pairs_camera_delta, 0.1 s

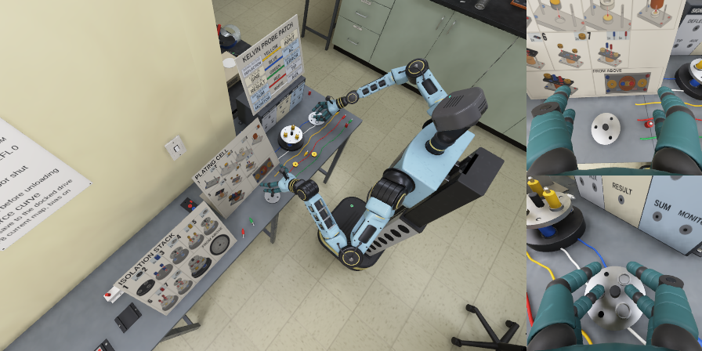R 311 -356 1493, -77 29 56, -1 -89 45, 32, tips 19 -24 131, 19 24 131, -19 23 131, -19 -22 131. L 50 13 1180, -56 -20 80, 69 -65 32, 112, tips 19 66 131, 19 -66 131, -19 -66 131, -19 66 131. Base. Camera 2067, -1 -45 -89

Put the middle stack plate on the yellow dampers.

R: position x=+1 y=+0 z=+2 grip=-24 thumb thumb_x=+0 thumb_y=+13 thumb_z=+0 index index_x=+0 index_y=-12 index_z=+0 middle middle_x=+0 middle_y=-11 middle_z=+0 ring ring_x=+0 ring_y=+11 ring_z=+0 | L: position x=+0 y=+0 z=+0 rotation rx=+0.0 ry=-0.1 rz=+0.1 index index_x=+0 index_y=+0 index_z=+0 middle middle_x=+0 middle_y=+0 middle_z=+0 | base forward=+0 left=+0 turn_left=+0.0
